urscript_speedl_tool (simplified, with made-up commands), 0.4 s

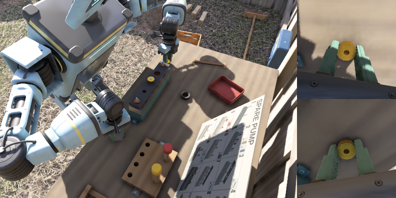R -130 764 444, 0 100 0, -85 0 -53, 27. L 92 762 885, 0 100 0, 65 0 76, 27. Base. Camera 784, -1 77 64, 100 1 0

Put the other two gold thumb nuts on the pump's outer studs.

right: speedl(in_tool([-0.001, -0.001, -0.142, 0.00, 0.00, -0.58]), a=5)
right: rq_move(255)
left: speedl(in_tool([-0.006, -0.013, -0.179, 0.01, 0.00, -0.61]), a=5)
left: rq_move(255)
set_base([0.000, 0.000, 0.000])
